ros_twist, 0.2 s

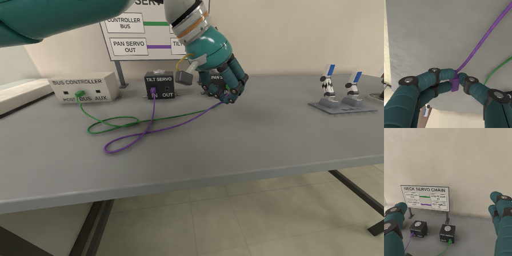R 518 -131 472, 83 56 -7, 56 -83 2, 126, tips 0 -75 146, 12 74 147, -12 74 147. L 504 7 76, 31 -49 -81, 59 77 -24, 5, tips 0 23 146, 12 2 137, -12 -1 139. Base. Head 14 33. Camera 194 21 187, 81 20 -55, 24 -97 0

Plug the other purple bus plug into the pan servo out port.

right_twist: {linear: {x: 0.000, y: 0.000, z: 0.000}, angular: {x: 0.00, y: 0.00, z: 0.00}}
right_gripper: {position: 0.126}
right_thumb: {thumb_x: 0.000, thumb_y: 0.000, thumb_z: 0.000}
right_index: {index_x: 0.000, index_y: 0.000, index_z: 0.000}
right_middle: {middle_x: 0.000, middle_y: 0.000, middle_z: 0.000}
left_twist: {linear: {x: 0.074, y: 0.009, z: 0.003}, angular: {x: -0.57, y: 0.23, z: 0.38}}
left_gripper: {position: 0.000}
left_thumb: {thumb_x: 0.000, thumb_y: 0.000, thumb_z: 0.000}
left_index: {index_x: 0.000, index_y: 0.000, index_z: 0.000}
left_middle: {middle_x: 0.000, middle_y: 0.000, middle_z: 0.000}
cmd_vel: {linear: {x: 0.000, y: 0.000}, angular: {z: 0.00}}
head: {pan: 0.00, tilt: 0.00}
